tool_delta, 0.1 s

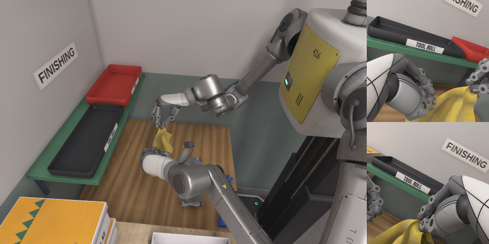R -70 529 580, -39 91 -16, -92 -38 6, 0, tips 17 41 135, 27 54 136, 6 53 137, -11 51 131. L -67 569 480, 2 56 83, 100 0 -3, 2, tips 18 -45 131, 24 -61 133, 7 -65 134, -11 -67 131. Base. Camera 885, 3 66 75, 100 -4 0

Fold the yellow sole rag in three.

R500500500500500500501t503521492i496488495m500493496r500500500 L513488515500500500507t498510503i501494502m500498501r500500500
